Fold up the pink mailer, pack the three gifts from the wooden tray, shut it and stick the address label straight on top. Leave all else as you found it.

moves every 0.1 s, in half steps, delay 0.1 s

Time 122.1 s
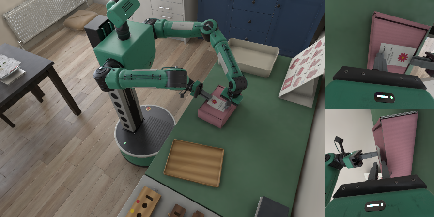C552 R545768473577521440484598513012e494690442 L565771457486598511422482560000e546691538

R476496517
R459498530500500500496
R461514530502500502500
R476530517505500507494 L496508501
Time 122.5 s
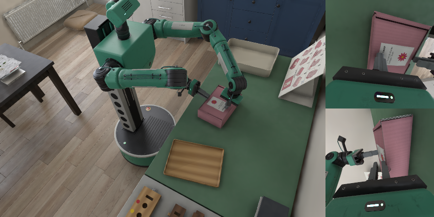C552 R540767477577521440483598513006e495691444 L565771457486598511422482560000e546691537

R498538500507500508500 L488508510
R513534488505500507500 L476508517
R510520490 L461508528e510488531
R506512493502500502500 L449510536e509482533
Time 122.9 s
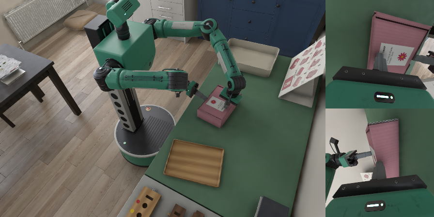C552 R539773478576526441479597516000e496695444 L564771458487599510422483560000e547690539

L446510541e511484535
L446510539e509486533
L446510541e509488535
L446510539e508492530
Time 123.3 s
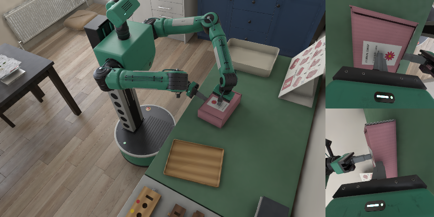C552 R539775478576527441478596516000e496696444 L555771465488599510422484560000e548685547

L451510534e507496526
R503498497 L459508530e504498517
L471508520
hold
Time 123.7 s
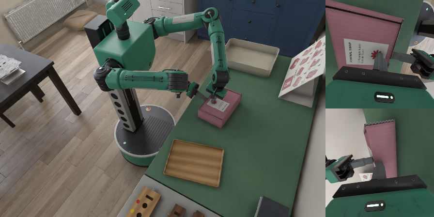C552 R539775478576528441478596517000e496696443 L547771472488599509422485560000e549681553

hold
hold
R486486509503500503500 L503466505502500502510
R471476520507500508516 L518428510502500502526e496470518
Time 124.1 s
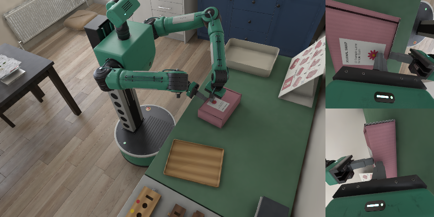C552 R539775478576528441478596517000e495696443 L545772472487599510422484560000e550681553

R466464525510500512500 L545416526
R471458520511500517540 L562434544500500500522
R481456512514500520526 L574446555e507488553
R490454506518500522533 L576450556500500500523e504488548
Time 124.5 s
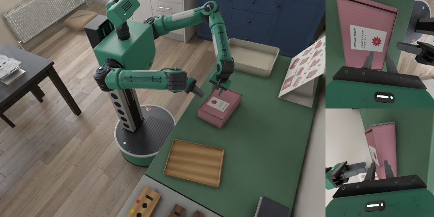C552 R533769482573538443470593523037e494691441 L554758478487599510422483560047e550676561

R493452503519500525500 L576452556e503490544
R494454501518500522500 L568454552e502494537
R496470501510500512500 L542470534e502498519
hold
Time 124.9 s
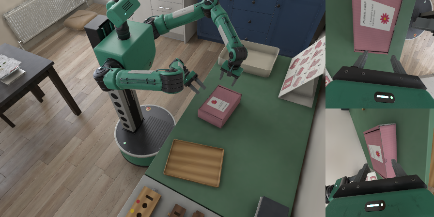C552 R532759483565557449455582534070e489683431 L570748490486599510422483560070e550673571

hold
hold
L496498499
hold
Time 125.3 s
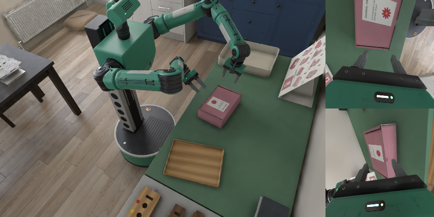C552 R532758483564558450453581535070e488682430 L572747491486599510422483560070e550672573

L496498499
R497498497 L497498497
hold
hold
L496498499
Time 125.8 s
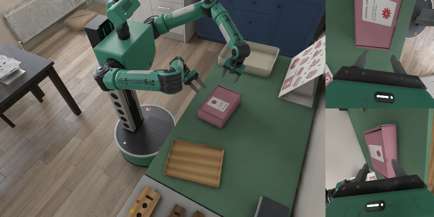C552 R532758483564558450454581535070e488682429 L572746491486599510422483560070e550672572

hold
hold
hold
hold
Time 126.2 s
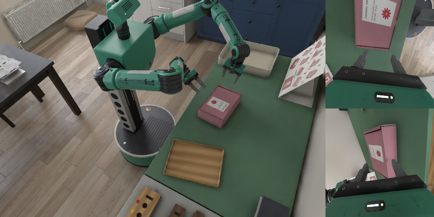C552 R532758483564558450454581535070e488682429 L572746491486599510422483560070e550672572

hold
hold
hold
hold
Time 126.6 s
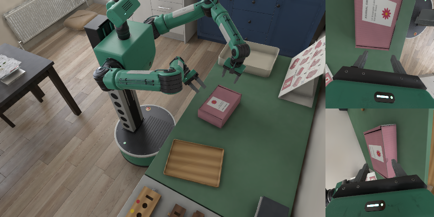C552 R532758483564558450454581535070e488682429 L572746491486599510422483560070e550672572

done
